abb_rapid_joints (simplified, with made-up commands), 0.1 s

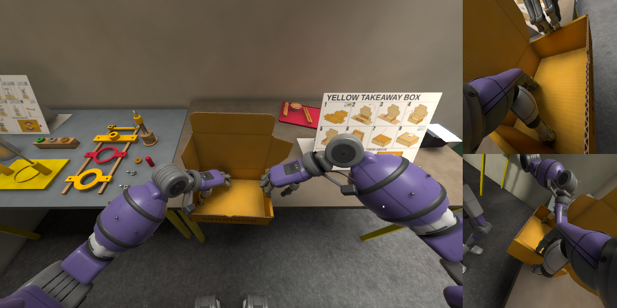R joints 44 50 -28 118 82 -77 -46, 374 -145 872, 0 2 -100, 5 100 2, 31, tips 15 24 124, 21 70 126, 4 70 126, -12 70 122. L joints 37 29 -35 115 39 -67 -12, 415 51 795, 4 -2 -100, -58 81 -4, 96, tips 15 13 121, 21 -106 124, 4 -107 125, -13 -106 122. Torso joints 440. Base. Head -1 50. Camera 157 -1 1320, 65 -1 -76, -1 -100 0
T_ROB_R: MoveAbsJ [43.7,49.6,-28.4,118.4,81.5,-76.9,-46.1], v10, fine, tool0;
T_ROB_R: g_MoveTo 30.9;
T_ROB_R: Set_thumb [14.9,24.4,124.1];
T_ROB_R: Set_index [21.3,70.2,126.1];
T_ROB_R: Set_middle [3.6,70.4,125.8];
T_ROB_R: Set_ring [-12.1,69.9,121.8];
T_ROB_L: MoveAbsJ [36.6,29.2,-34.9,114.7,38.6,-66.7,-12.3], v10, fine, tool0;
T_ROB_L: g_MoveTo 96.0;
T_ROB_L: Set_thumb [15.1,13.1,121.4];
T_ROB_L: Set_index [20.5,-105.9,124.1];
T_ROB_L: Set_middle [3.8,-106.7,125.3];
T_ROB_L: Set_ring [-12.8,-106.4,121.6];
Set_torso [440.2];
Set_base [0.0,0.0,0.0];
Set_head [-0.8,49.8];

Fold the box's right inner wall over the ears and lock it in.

T_ROB_R: MoveAbsJ [43.9,51.8,-25.6,120.3,84.1,-77.4,-44.0], v150, fine, tool0;
T_ROB_R: g_MoveTo 60.1;
T_ROB_R: Set_thumb [14.9,11.1,124.1];
T_ROB_R: Set_index [21.3,91.4,125.0];
T_ROB_R: Set_middle [3.7,87.4,126.0];
T_ROB_R: Set_ring [-12.1,81.8,121.8];
T_ROB_L: MoveAbsJ [35.5,29.2,-35.0,113.4,38.6,-64.8,-13.1], v80, fine, tool0;
T_ROB_L: g_MoveTo 89.5;
T_ROB_L: Set_thumb [19.1,8.1,122.4];
T_ROB_L: Set_index [20.5,-105.8,124.2];
T_ROB_L: Set_middle [3.8,-102.7,126.3];
T_ROB_L: Set_ring [-12.9,-106.5,121.5];
Set_torso [439.4];
Set_base [-0.1,0.1,0.0];
